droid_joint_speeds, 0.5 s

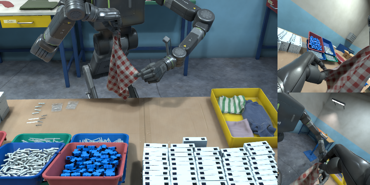R joints 56 41 -20 103 118 -93 -33, 383 -149 375, -12 41 -90, -5 91 42, 0, tips 15 38 126, 16 53 126, 6 45 63, -10 43 56, -22 42 51. L joints 68 30 -93 88 -5 17 141, 454 -94 184, -40 -86 -33, -87 46 -15, 0, tips 16 -40 123, 16 -54 124, 7 -45 63, -10 -43 56, -22 -42 51. Torso joints 300. Base. Camera 1482 -571 808, -76 36 -53, 43 90 -1

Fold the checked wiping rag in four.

[-0.10, 0.10, 0.08, 0.05, 0.02, -0.03, -0.09, 1.00, 0.000, 0.000, 0.000, 0.000, 0.000, 0.000, 0.000, 0.000, 0.000, 0.000, 0.000, 0.000, 0.000, 0.000, 0.000, 0.04, 0.28, -0.02, 0.55, -0.01, -0.72, -0.03, 1.00, 0.000, 0.000, 0.000, 0.000, 0.000, 0.000, 0.000, 0.000, 0.000, 0.000, 0.000, 0.000, 0.000, 0.000, 0.000, 0.000, 0.000, 0.000, 0.000]
